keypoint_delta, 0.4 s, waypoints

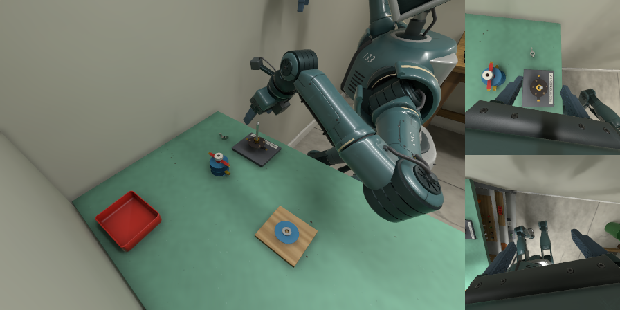R 265 185 1001, 0 100 0, 39 0 92, 110. L 64 372 549, -33 85 41, 79 1 61, 76. Base. Camera 521, -2 70 71, 100 3 0

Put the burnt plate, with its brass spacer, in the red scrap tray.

L499599502500501500500501500 B500500500
